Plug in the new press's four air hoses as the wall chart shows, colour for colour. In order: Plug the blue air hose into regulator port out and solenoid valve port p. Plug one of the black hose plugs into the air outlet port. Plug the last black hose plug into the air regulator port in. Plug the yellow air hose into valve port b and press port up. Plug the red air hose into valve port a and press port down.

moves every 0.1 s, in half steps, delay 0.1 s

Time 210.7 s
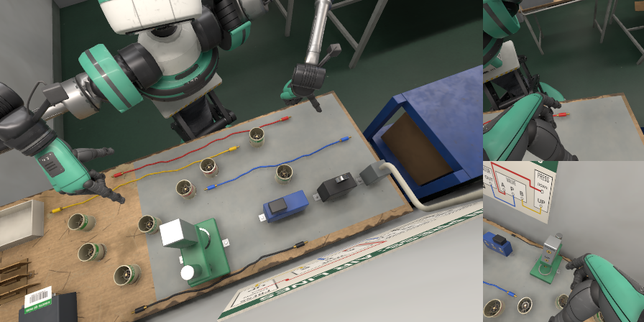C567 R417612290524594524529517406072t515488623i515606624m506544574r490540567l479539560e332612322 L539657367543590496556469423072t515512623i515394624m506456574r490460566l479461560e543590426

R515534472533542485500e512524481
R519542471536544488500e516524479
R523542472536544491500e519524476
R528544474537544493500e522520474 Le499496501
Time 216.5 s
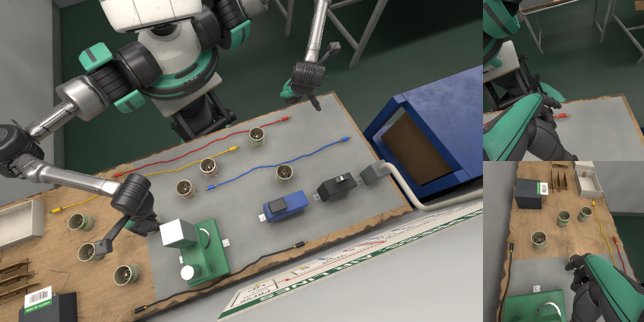C567 R426655262533587465411541518056t484500618i515598625m506544574r490540567l479539560e357605303 L539657368544590495556469423067t515509624i515398625m506456574r490460566l479461560e543590426

R489510524t530508497i500488488 Lt500489499i500513496
R492508544503514503500t519509487i500489485 Lt500490494i500511491
R500504566501518504500t504511488i501490489 Lt500489487i500512484
R511504581500526508500t501511492i501490495 Lt501489484i501511486
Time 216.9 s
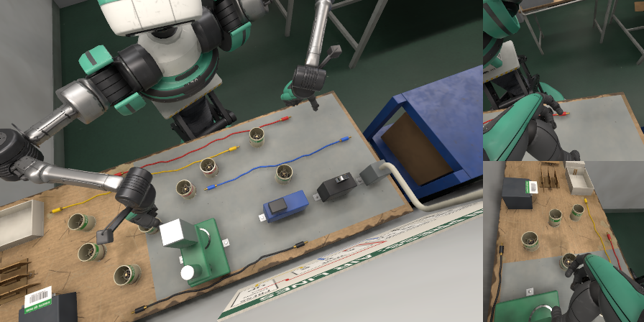C567 R425657268529588463412540525033t516513612i516578610m506544574r490540567l479539560e355606304 L539657366543590496556469423043t515493621i515416619m506456574r490460566l479461560e543590426

R522508584501532513500t501510497i501491499 Lt501490488i501510492
R529512580502534514500t501504499i501495500 Lt501488494i501510498
R531514573503534511500i500496500 Lt501490498i501505500
R523510556503526509500i500498500e548478490 Lt500496499i501505500
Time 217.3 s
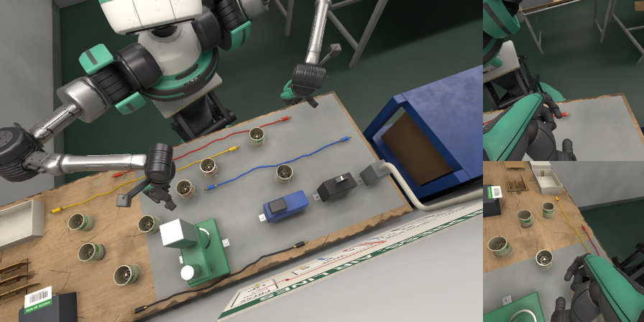C567 R429659285513590457417533545018t517523607i517569608m506544574r490540567l479539560e363603301 L539657367543590496556469423021t517479607i517429608m506456574r490460566l479461560e543590426

R515506539503516506500t500501500e531482495
R505502520503508503500t500503500e514494498
R501502507t500504499i501495498m500500499r500500499l500500499 Lt500498500
Rt500502500i500500499m501500500
